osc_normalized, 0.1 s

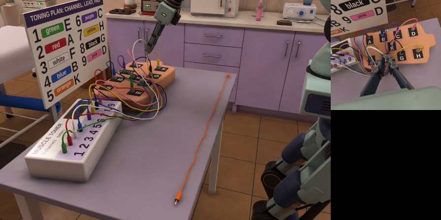R 671 6 217, 46 9 -89, 18 -98 -1, 11. Base. Camera 133 965 549, 38 -78 -49, -90 -44 -1

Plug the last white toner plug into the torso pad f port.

[0.019, 0.025, -0.094, 0.002, -0.035, -0.030, 0.93, 0.000, 0.000, 0.000]
